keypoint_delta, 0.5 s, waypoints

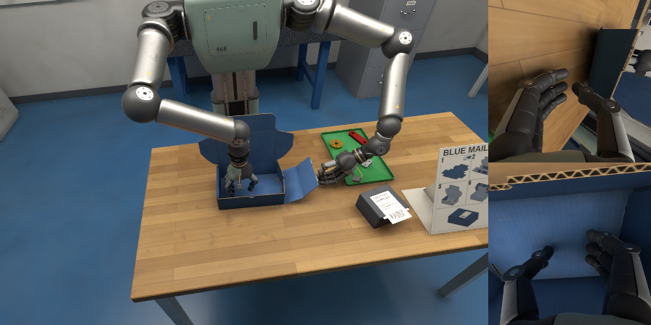R -49 849 668, -1 100 0, -100 -1 -8, 50, tips 0 -35 144, 23 34 147, 0 33 147, -23 33 146. L 267 831 703, -78 62 -6, -62 -78 -4, 6, tips 0 13 145, 23 -11 146, 0 -11 147, -23 -11 146. Base. Camera 869, -3 72 69, 100 4 0

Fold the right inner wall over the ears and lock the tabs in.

R498511501509499501500501500t500497501i500496500m500501501r500501501 L447504495494490500498498500t500503500i500497500m500497500r500497500 B500500500
